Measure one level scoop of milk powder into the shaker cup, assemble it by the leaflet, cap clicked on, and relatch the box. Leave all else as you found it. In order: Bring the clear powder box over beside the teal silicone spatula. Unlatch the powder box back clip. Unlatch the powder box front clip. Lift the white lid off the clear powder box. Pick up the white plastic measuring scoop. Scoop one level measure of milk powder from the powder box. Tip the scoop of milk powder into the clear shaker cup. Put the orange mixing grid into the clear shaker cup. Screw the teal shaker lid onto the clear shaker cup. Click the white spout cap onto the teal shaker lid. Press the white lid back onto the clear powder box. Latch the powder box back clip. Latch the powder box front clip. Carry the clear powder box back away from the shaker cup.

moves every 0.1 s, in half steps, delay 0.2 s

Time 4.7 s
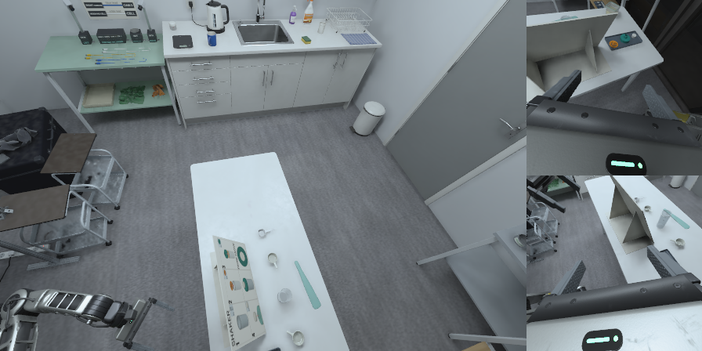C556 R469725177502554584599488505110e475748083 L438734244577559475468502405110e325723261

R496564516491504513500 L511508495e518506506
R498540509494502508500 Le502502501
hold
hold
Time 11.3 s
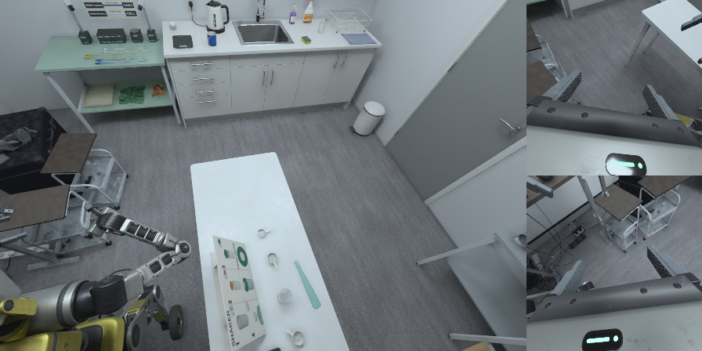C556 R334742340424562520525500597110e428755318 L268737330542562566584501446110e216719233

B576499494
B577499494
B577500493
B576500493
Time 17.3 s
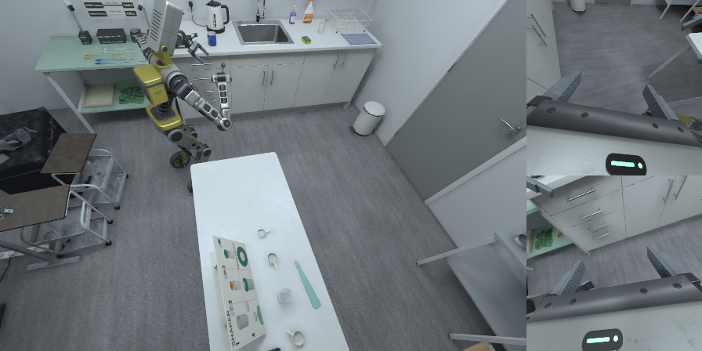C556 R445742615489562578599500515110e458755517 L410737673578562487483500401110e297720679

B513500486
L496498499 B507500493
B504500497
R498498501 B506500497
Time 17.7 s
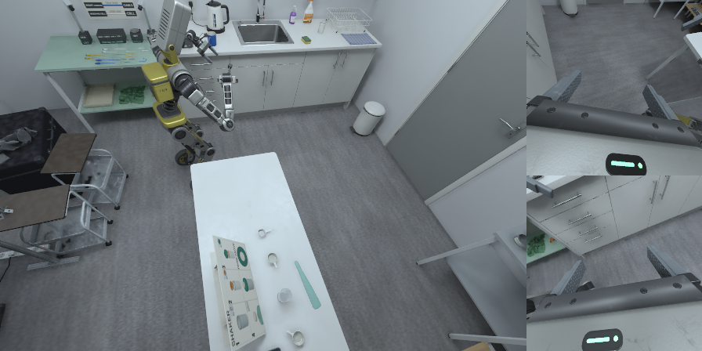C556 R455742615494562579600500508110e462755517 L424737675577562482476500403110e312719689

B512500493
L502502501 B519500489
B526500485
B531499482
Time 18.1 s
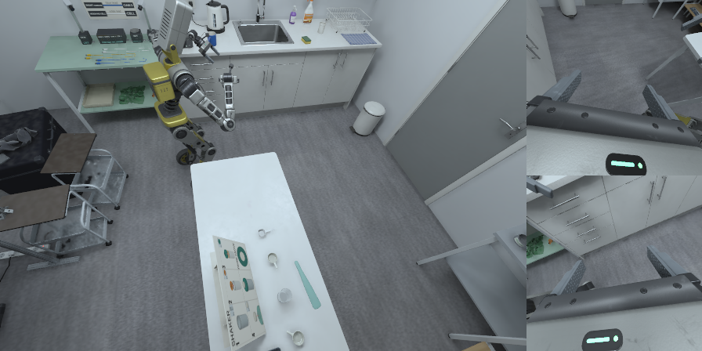C556 R457742615495561579600500507110e464755517 L426737675577561481475501403110e315718691

B536499479
R502502499 L502500499 B541499476
B546499473
B551499470
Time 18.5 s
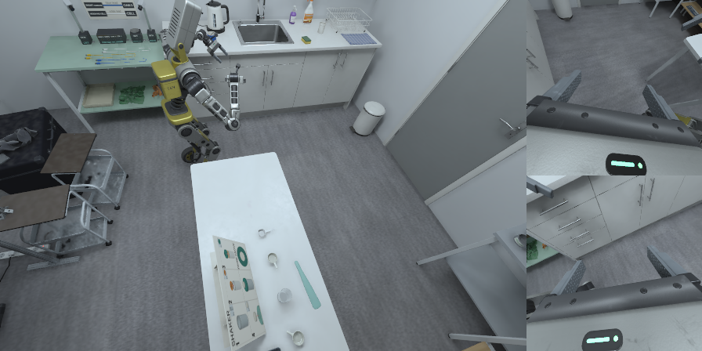C556 R471742617499562579600500501110e472755519 L444737679575561477470501405110e333719701

L502500499 B555498467
B559498465
B562498463
B565498461
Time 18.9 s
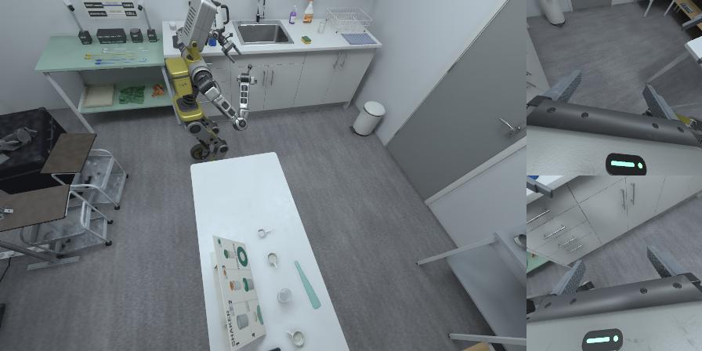C556 R493742619506562579600500492110e485755521 L472737683573561470462500408110e363719714

B568497459
B570497458
L502500499 B572497458
B573497457
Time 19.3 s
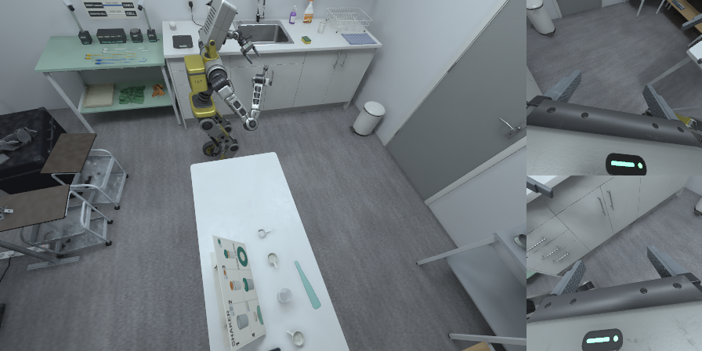C556 R521742619515562577598500481110e502755522 L508737684569561462451500413110e404719728

B574497456
B574497456
B574497456
B574497456
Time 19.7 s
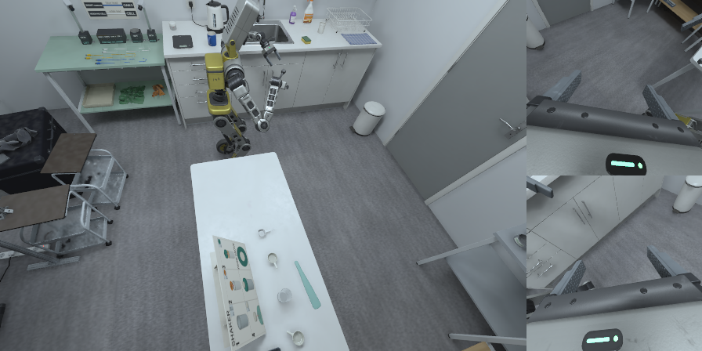C556 R554742614525562575595500468110e522755521 L549737681563562453440500420110e451719738

R499500498 B572497457
B570498458
B568498460
B566498461
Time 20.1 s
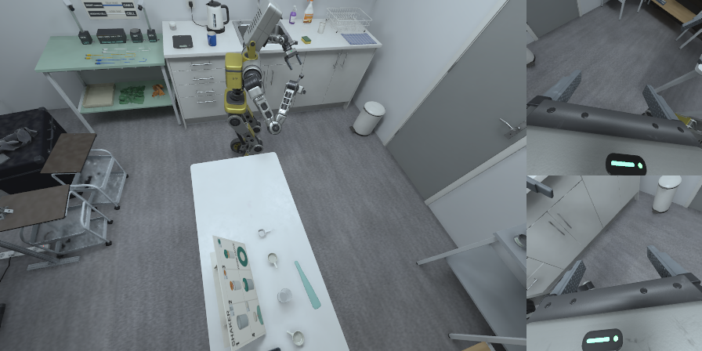C556 R585742605535562571590500456110e541755517 L589737672557562445430500428110e500719742

B562498463
B559498465
B555498468
B551498470
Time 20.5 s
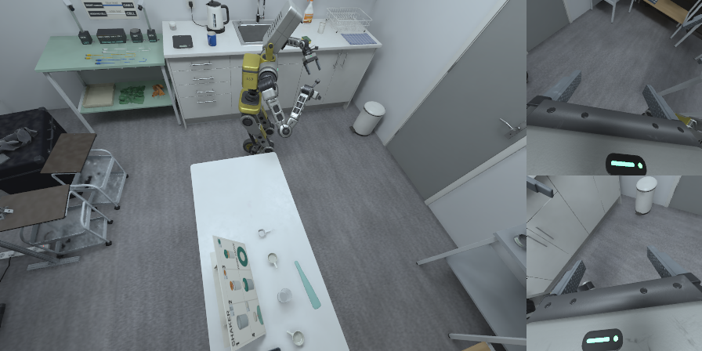C556 R612742594543562566584500446110e558755512 L624737660550562439422500437110e543719740

B546499473
B541499476
B535500479
B530500482
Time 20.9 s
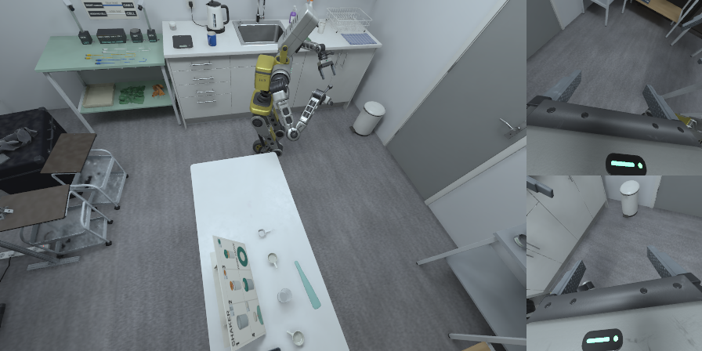C556 R630742584548562562579500439110e571755506 L648737649545562435417500444110e577719734

R499498502 L499498502 B525500485
L499500502 B519499488
B513500492
B506500496
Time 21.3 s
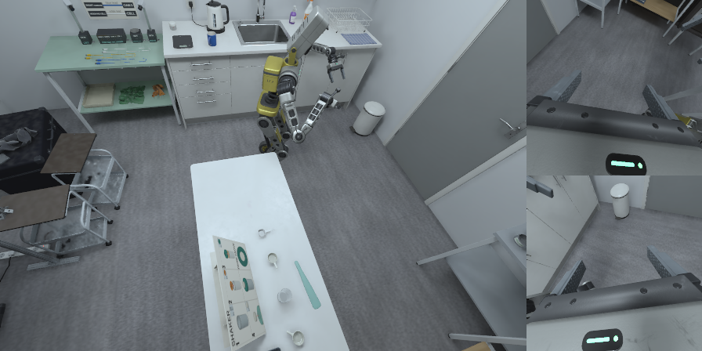C556 R643742576552562559576500434110e579755502 L664737640541562432414500449110e597719730

hold
R500500500
hold
hold
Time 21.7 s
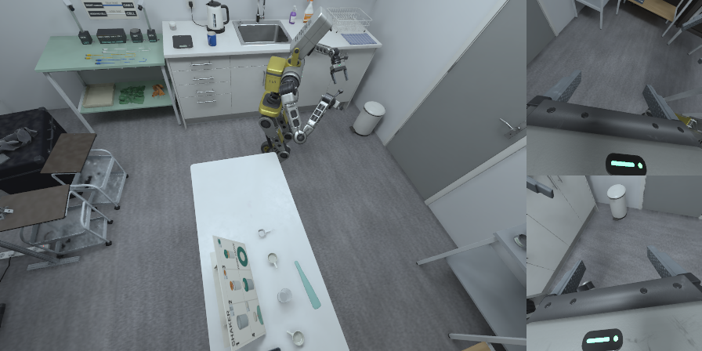C556 R647742573553562558574500433110e580755501 L669737637539562432413500451110e602719728

L500500500
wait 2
B501500499
B504500496
B508500493
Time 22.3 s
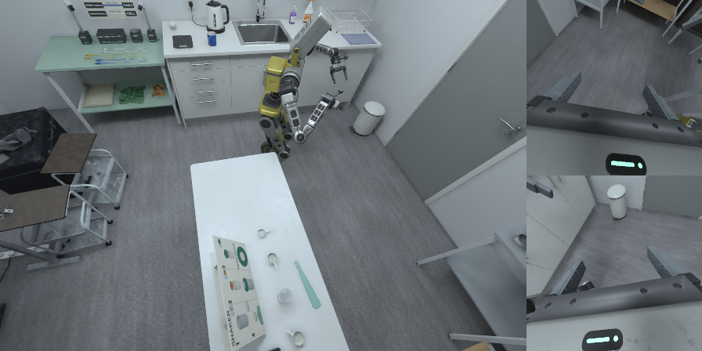C556 R647742573553562558574500433110e580755501 L669737637539562432413500451110e602719728

B513500488
B518500484
B523500480
B527499476
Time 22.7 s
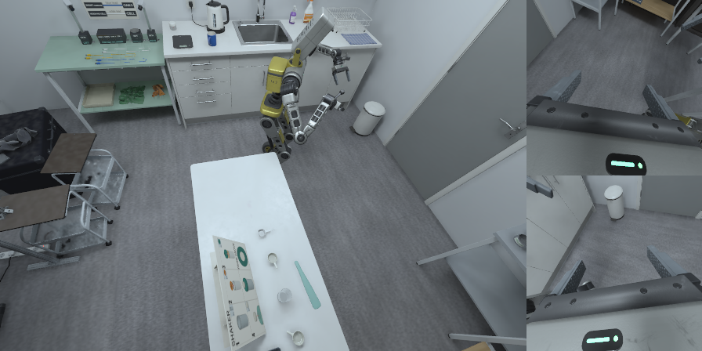C556 R650742570555562557572500431110e581755500 L674737633537561431412501453110e608719727

B531499472
L501500498 B534499469
B538499465
B542498461
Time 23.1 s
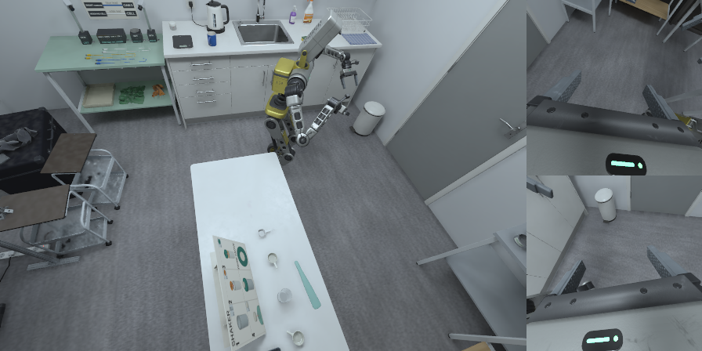C556 R657742561558562553568500426110e585755495 L685737623533562428409501459110e627719720

R499500498 B547498458
B550498455
B553498452
B556497449
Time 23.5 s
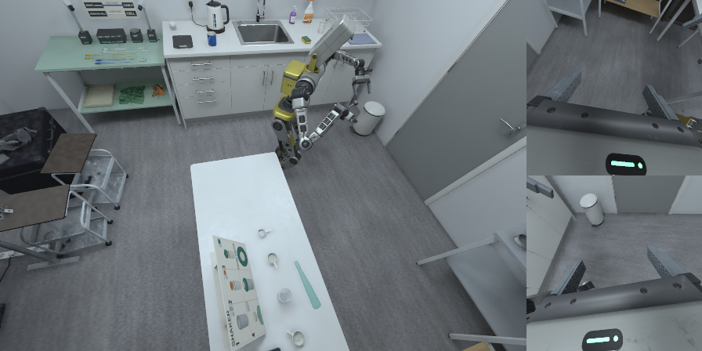C556 R670742542565562545558500418110e589755488 L706737599523562425404500471110e657719706

L499500498 B559497447
R501502498 B562497444
B565497441
B567496439
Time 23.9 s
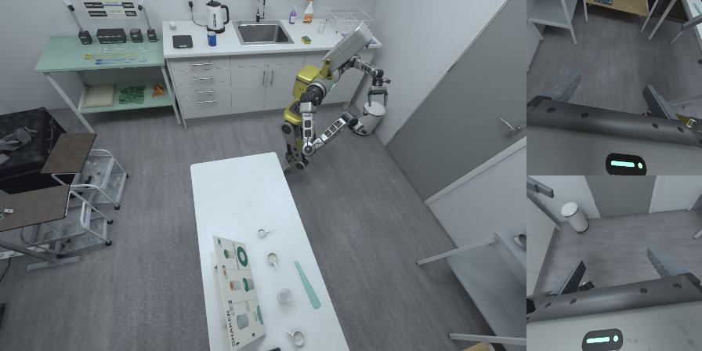C556 R682742518571562535544500410110e593755477 L727737569511562422401500486110e693719682

B569496438
B571496436
B572496435
B573495433
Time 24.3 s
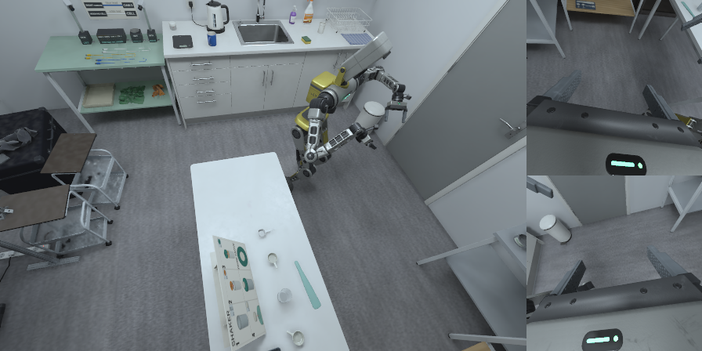C556 R691742491575562523529500404110e596755463 L742737534499562421400500502110e732719647

B574495432
B575495432
B576496432
B576496431
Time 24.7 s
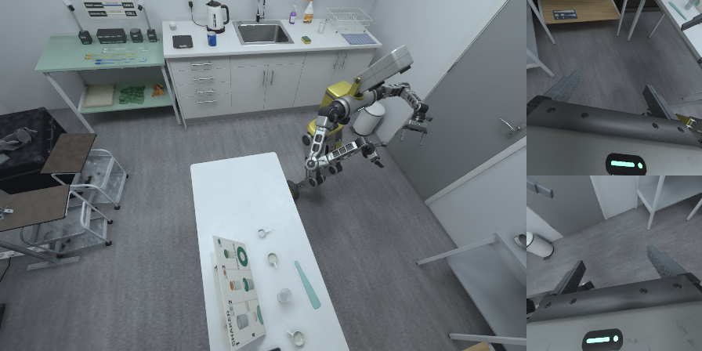C556 R695742457578562507510500400110e597755448 L754737488483562423402500522110e767719601

B576495431
R498500501 B576495431
B575495432
B574495433
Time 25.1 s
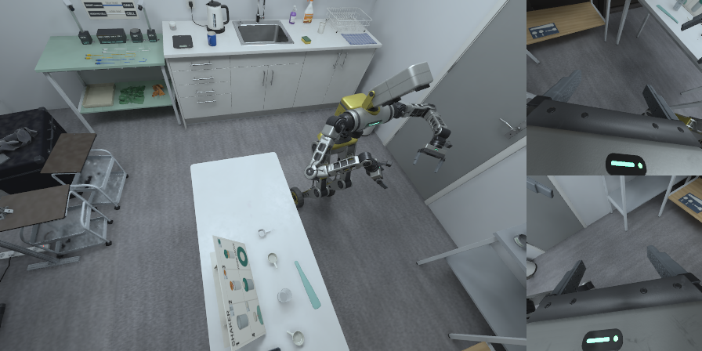C556 R691742416578562489486500401110e594755432 L756737433466562429410500544110e792719547

B573496434
B571496435
B569496437
B568496439
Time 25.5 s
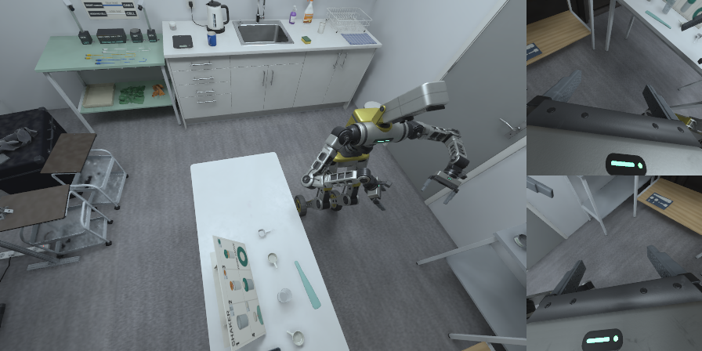C556 R680742383574562474467500406110e589755418 L747737386452562438421500561110e805719490

B566497440
B563497442
B561497445
B558497448
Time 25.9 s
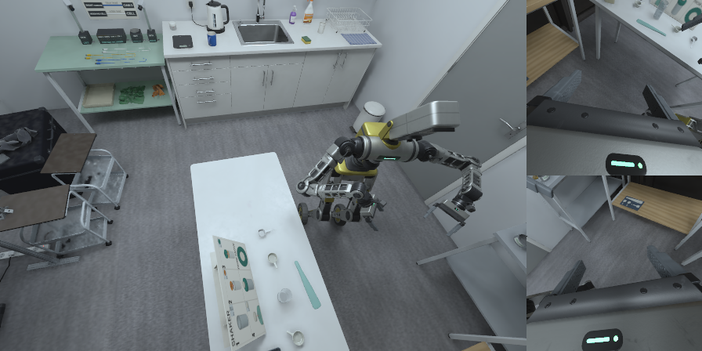C556 R665742354568562461450500413110e581755406 L732737346441562447433500575110e807719436

B555497450
B551498453
B548498457
B545498460
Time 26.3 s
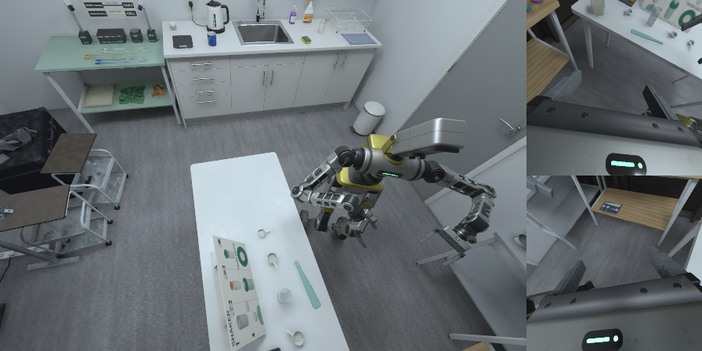C556 R648742333561562450437500422110e573755397 L712737314434562457446500584110e801719391

B541499463
R500500500 B537499466
B532499470
B528499474
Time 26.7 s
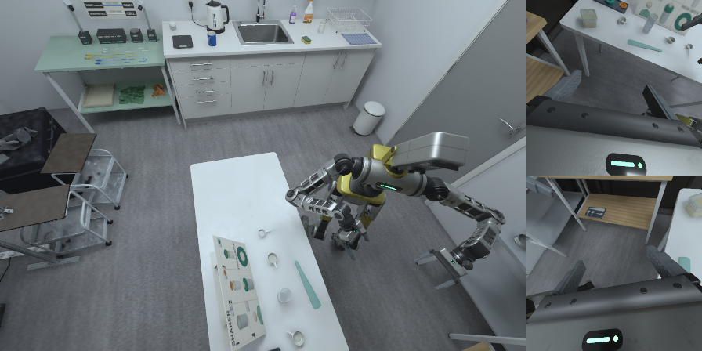C556 R632742319555562444428500430110e565755391 L694737292429562465456500590110e791719357

B524500478
L502500501 B520500482
R502500499 B516500486
B511500490
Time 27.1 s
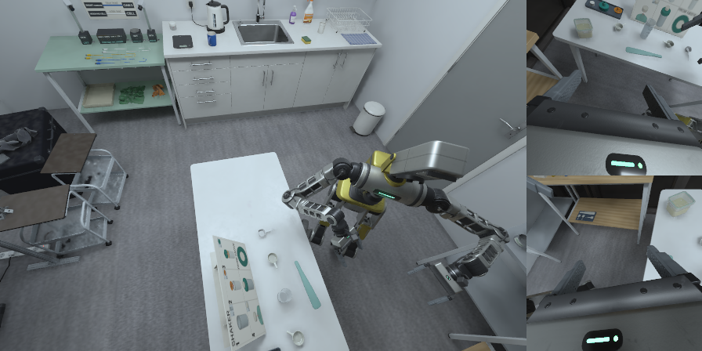C556 R622742311551562440423500436110e560755387 L682737280427562471463500593110e783719335

B506500495
B502500497
B501500493
B501500485
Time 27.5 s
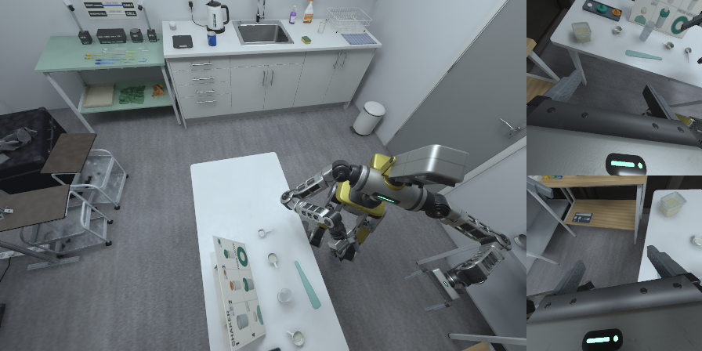C556 R619742308549562438422500438110e558755386 L678737276426562472465500594110e779719327

B502500474
B503500464
B504500455
R498500501 L498500499 B505500448
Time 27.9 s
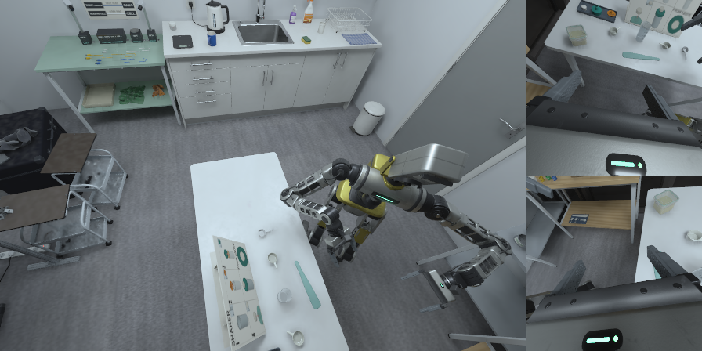C556 R614742311545562436418500442110e558755390 L671737275425561477471500596110e776719322

B506500440
B506500434
B506499428
B506499424
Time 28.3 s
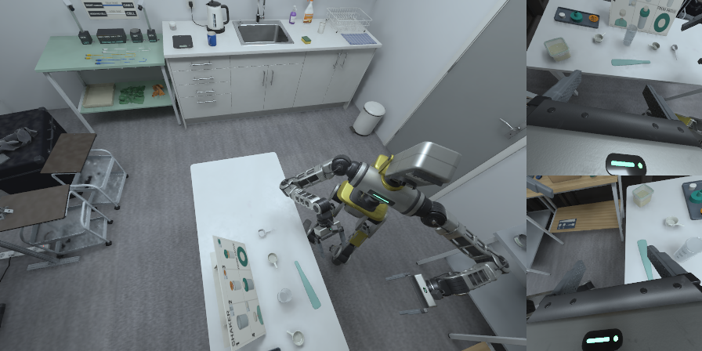C556 R600742319534562429410500456110e557755405 L650737274422562489487500599110e762720304

B506499421
B506500420
B507500419
B507500419
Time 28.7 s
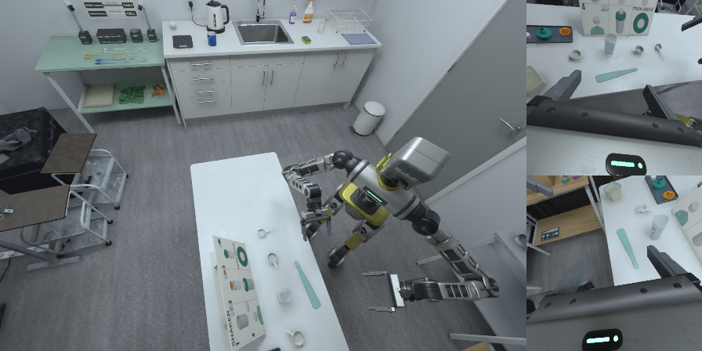C556 R585742332519562424403500475110e561755427 L625737278421562505507500600110e738720283

R498500501 L498500501 B507499421
B506499425
B506500430
R502500499 L502500499 B505500435
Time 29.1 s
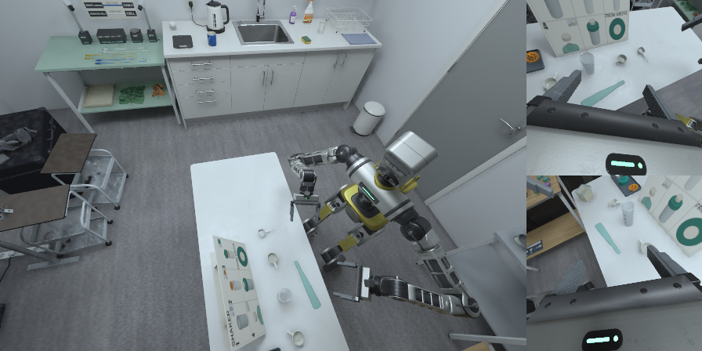C556 R571742351501562421400500499110e571755449 L597737289425562524531500595110e708720267

B505500441
B504499449
B503500457
R499500498 B503500466
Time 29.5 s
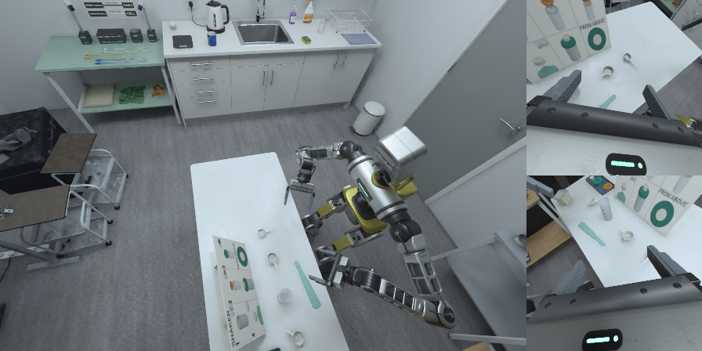C556 R563742369485562423402500519110e583755465 L577737303431562538549500587110e681720259

B502500476
R499500498 L501500498 B501500486
hold
hold
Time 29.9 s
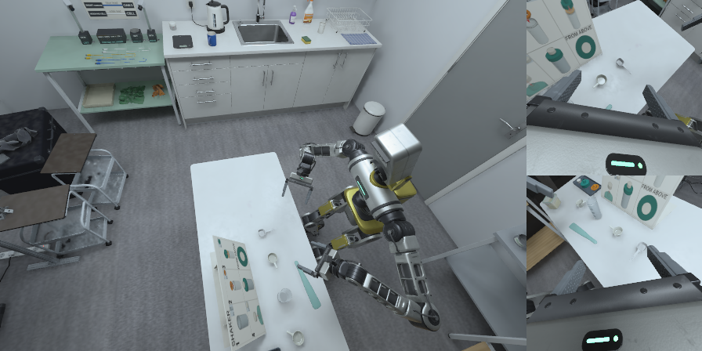C556 R560742379476562425405500530110e590755473 L566737312436562546558500581110e666720257

R499500498
L500500500
hold
hold
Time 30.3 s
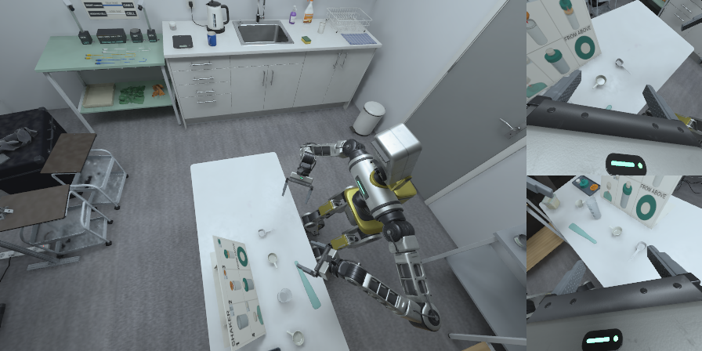C556 R560742380476562425405500530110e591755473 L567737313436562546558500581110e666719257

hold
Le493532506
Le487562514
Le482576519
Le478574525
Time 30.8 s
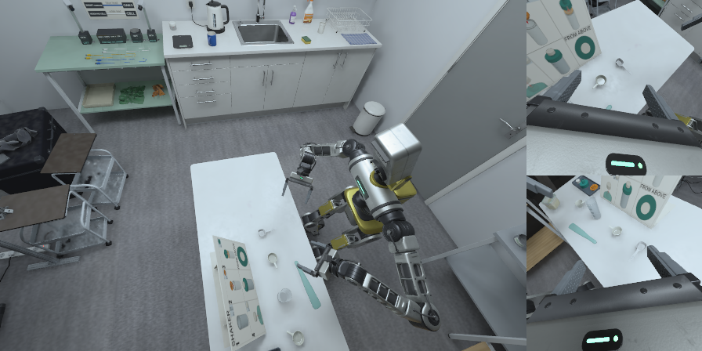C556 R560742380476562425405500530110e591755473 L567737313436561546559501581110e665721257

Le475574529
Le471572532
Le467570538
Le464566543
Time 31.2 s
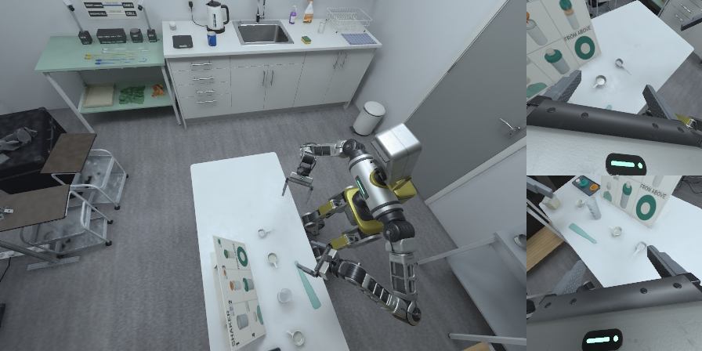C556 R560742380476562425405500530110e591755473 L567737313436561546559500581110e661737263

Le462560545
Le461556548
Le464544543
hold
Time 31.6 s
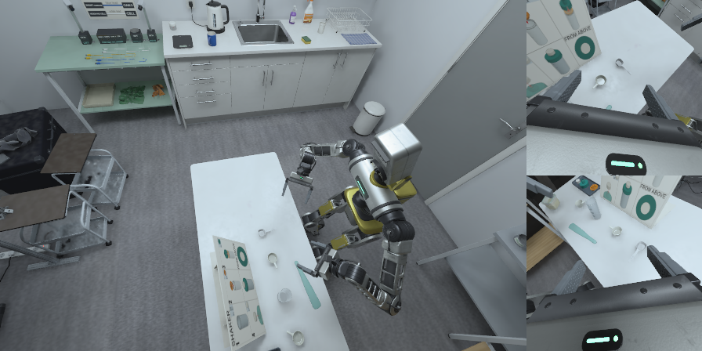C556 R560742380476562425405500530110e591755473 L567737313436561546559500581110e653752272

hold
hold
L508504481500492500500
L516508459500484500500
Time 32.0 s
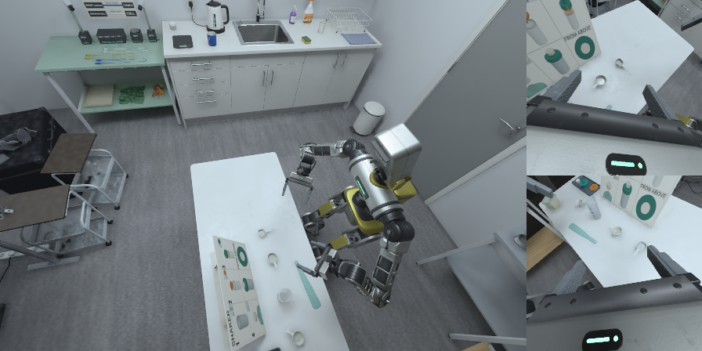C556 R560742380476562425405500530110e591755473 L567737313436561546558500581110e649757277

L528514426500474500500e552514509
L538518401500464500500e565520518
L544524385500456500500e571522525
L548528378499452498500e566522532
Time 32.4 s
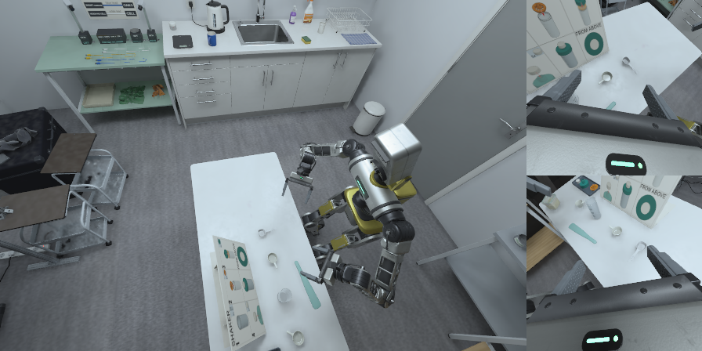C556 R560742380476562425405500530110e591755473 L570739304431561538549501587110e656759278

L550534377499452498500
L548540378499452498500
L548546378500452500500
L551550379500452500500
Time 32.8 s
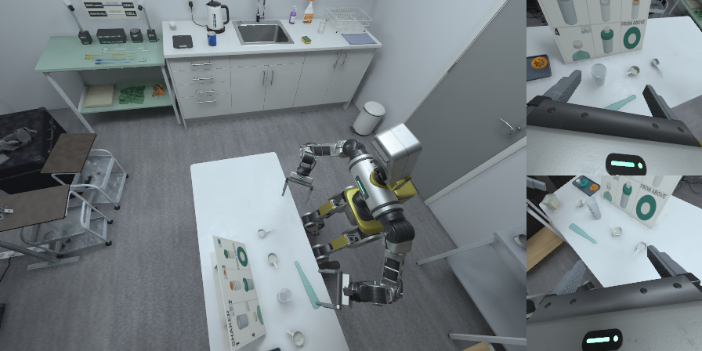C556 R560742380476562425405500530110e591755473 L580744278422561514518500598110e670763284

L551552379499450498500
L551552379499450498500e513516532
L552556383500452500500e502518531
L550560385500452500500
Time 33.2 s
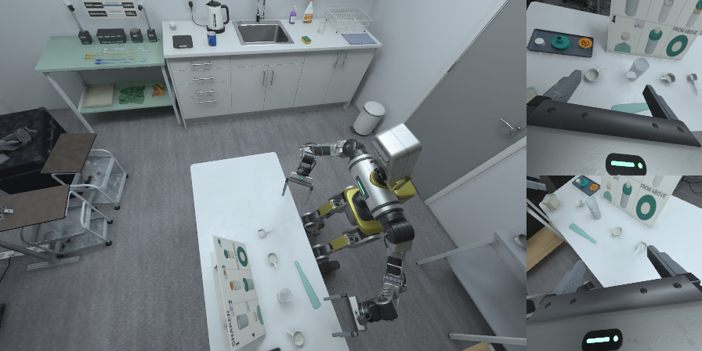C556 R560742380476562425405500530110e591755473 L589753256422562490487500599110e678767292

L551564387499450498500
L549568390498452499500
L549568396498454501500
L545564405500456500500
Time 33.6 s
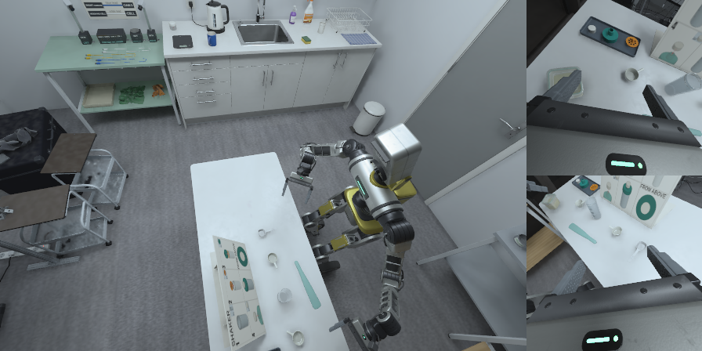C556 R560742380476562425405500530110e591755473 L602767228433562460449500586110e678770297

L535548429500466500500
L521532453500478500500
L508516477
hold
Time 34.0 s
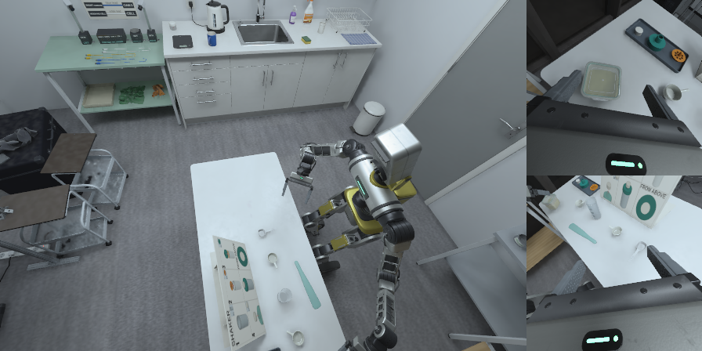C556 R560742380476562425405500530110e591755473 L611780208447562442426500567110e674772298

L500500500
hold
L499502498500498500500
L497508495e488502503
L493520489500500500500e487502499
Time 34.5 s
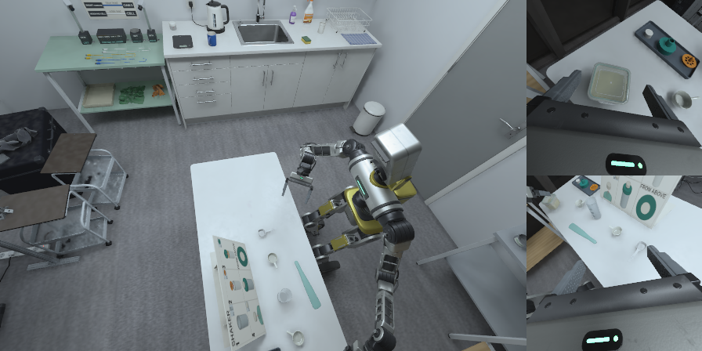C556 R560742380476562425405500530110e591755473 L612782205450562440423500564110e673772298

L489534482e488500495
L486546477500502500500e485500491
L486548479
L488542485
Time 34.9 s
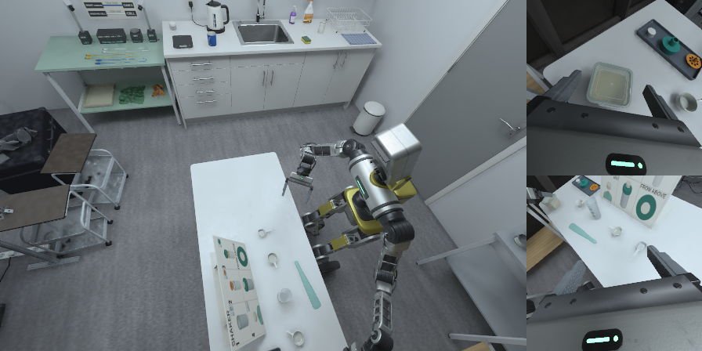C556 R560742380476562425405500530110e591755473 L611786203450562440423500564110e671772298

L491526490
L497514495
hold
hold
